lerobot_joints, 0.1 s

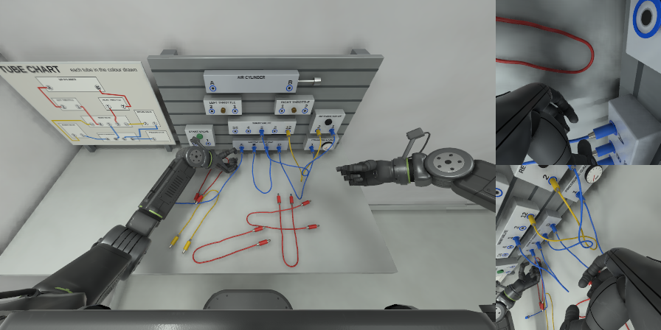R joints 2 88 -20 117 131 -38 71, 427 -240 218, 2 100 -9, 55 -8 -83, 15, tips 14 21 90, 14 59 92, 5 37 62, -8 34 55, -18 33 50. L joints 29 16 -29 78 61 -57 138, 609 36 65, 53 -85 -3, 5 0 100, 14, tips 14 -21 90, 14 -58 91, 5 -37 62, -8 -34 56, -18 -33 52. Torso joints 710. Base. Head 0 52. Camera 129 -2 613, 62 0 -78, 0 -100 0
{"right_j1.pos": 1.9, "right_j2.pos": 87.6, "right_j3.pos": -19.6, "right_j4.pos": 117.0, "right_j5.pos": 131.1, "right_j6.pos": -38.4, "right_j7.pos": 70.9, "right_grip.pos": 18, "right_thumb_x.pos": 14.0, "right_thumb_y.pos": 20.5, "right_thumb_z.pos": 90.4, "right_index_x.pos": 14.3, "right_index_y.pos": 58.6, "right_index_z.pos": 91.7, "right_middle_x.pos": 5.5, "right_middle_y.pos": 36.8, "right_middle_z.pos": 61.9, "right_ring_x.pos": -8.4, "right_ring_y.pos": 34.1, "right_ring_z.pos": 55.4, "right_little_x.pos": -17.6, "right_little_y.pos": 32.6, "right_little_z.pos": 49.8, "left_j1.pos": 28.8, "left_j2.pos": 16.4, "left_j3.pos": -28.9, "left_j4.pos": 78.0, "left_j5.pos": 60.8, "left_j6.pos": -56.8, "left_j7.pos": 138.0, "left_grip.pos": 18, "left_thumb_x.pos": 14.3, "left_thumb_y.pos": -20.6, "left_thumb_z.pos": 90.3, "left_index_x.pos": 14.1, "left_index_y.pos": -58.1, "left_index_z.pos": 91.4, "left_middle_x.pos": 5.4, "left_middle_y.pos": -36.7, "left_middle_z.pos": 62.2, "left_ring_x.pos": -8.3, "left_ring_y.pos": -33.8, "left_ring_z.pos": 55.7, "left_little_x.pos": -18.0, "left_little_y.pos": -32.9, "left_little_z.pos": 51.6, "t1.pos": 709.6, "forward.pos": 0.0, "left.pos": 0.0, "turn_left.pos": 0.0, "pan.pos": -0.1, "tilt.pos": 51.6}

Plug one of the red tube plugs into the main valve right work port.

{"right_j1.pos": 1.9, "right_j2.pos": 87.6, "right_j3.pos": -19.6, "right_j4.pos": 117.0, "right_j5.pos": 131.0, "right_j6.pos": -38.4, "right_j7.pos": 71.0, "right_grip.pos": 18, "right_thumb_x.pos": 14.0, "right_thumb_y.pos": 20.5, "right_thumb_z.pos": 90.4, "right_index_x.pos": 13.5, "right_index_y.pos": 59.3, "right_index_z.pos": 91.9, "right_middle_x.pos": 5.5, "right_middle_y.pos": 36.5, "right_middle_z.pos": 61.7, "right_ring_x.pos": -8.4, "right_ring_y.pos": 34.2, "right_ring_z.pos": 55.4, "right_little_x.pos": -17.4, "right_little_y.pos": 32.5, "right_little_z.pos": 49.8, "left_j1.pos": 23.0, "left_j2.pos": 23.9, "left_j3.pos": -29.4, "left_j4.pos": 88.2, "left_j5.pos": 62.1, "left_j6.pos": -55.2, "left_j7.pos": 126.1, "left_grip.pos": 18, "left_thumb_x.pos": 14.3, "left_thumb_y.pos": -20.4, "left_thumb_z.pos": 90.3, "left_index_x.pos": 14.0, "left_index_y.pos": -58.0, "left_index_z.pos": 91.4, "left_middle_x.pos": 5.4, "left_middle_y.pos": -36.6, "left_middle_z.pos": 61.9, "left_ring_x.pos": -8.3, "left_ring_y.pos": -33.7, "left_ring_z.pos": 55.7, "left_little_x.pos": -17.9, "left_little_y.pos": -32.9, "left_little_z.pos": 50.5, "t1.pos": 709.6, "forward.pos": 0.1, "left.pos": 0.0, "turn_left.pos": 0.0, "pan.pos": -0.1, "tilt.pos": 51.4}
